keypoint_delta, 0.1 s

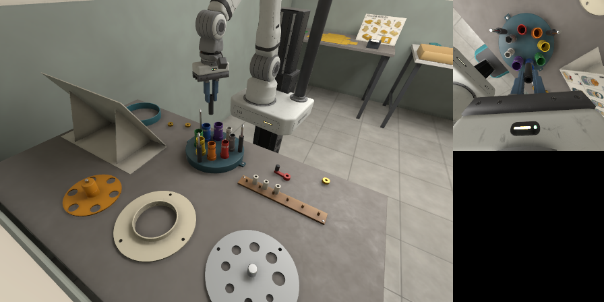R -39 343 712, 0 100 -1, -87 0 -50, 17. Base. Camera 578, 3 63 77, 100 -5 0

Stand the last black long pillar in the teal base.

R470493539483500493513500509 B500500500
